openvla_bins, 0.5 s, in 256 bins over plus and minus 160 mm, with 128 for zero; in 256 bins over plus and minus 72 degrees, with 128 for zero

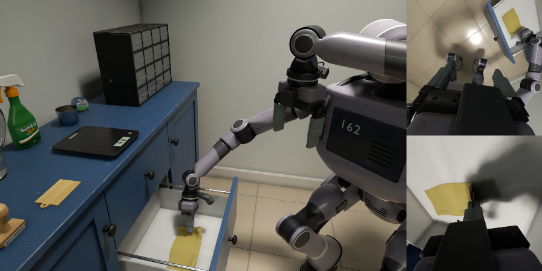R -55 381 1124, -2 100 9, 24 -8 97, 3. L 218 -5 655, 2 89 45, -51 -38 77, 94. Camera 1210, -2 -89 -45

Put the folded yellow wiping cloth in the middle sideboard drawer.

129 131 133 129 128 128 0 128 128 128 128 128 128 255
